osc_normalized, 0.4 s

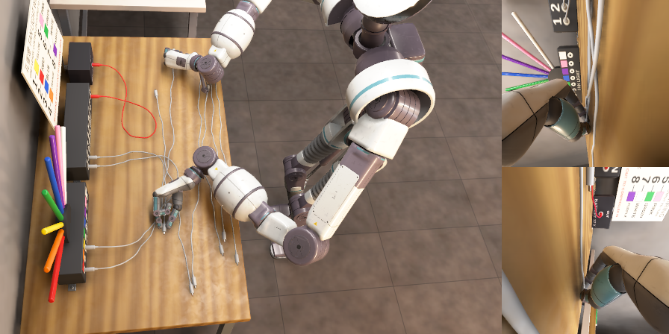R 585 -465 14, 3 -87 -50, 99 -4 13, 0, tips 19 47 153, 24 73 156, 8 54 83. L 653 295 14, 13 86 -49, -99 8 -13, 0, tips 19 -47 153, 24 -73 156, 9 -54 85. Base. Camera 694 1027 1608, -19 -50 -85, -98 13 15

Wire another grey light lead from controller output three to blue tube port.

[0.018, 0.016, 0.155, -0.004, 0.000, 0.065, 1.00, -0.005, -0.017, 0.007, -0.002, 0.015, 0.007, 0.000, 0.007, -0.013, 0.006, -0.007, 0.129, -0.012, -0.005, -0.066, 1.00, -0.004, 0.014, 0.008, -0.005, -0.021, 0.009, 0.000, -0.004, -0.033, 0.000, 0.000, 0.000]
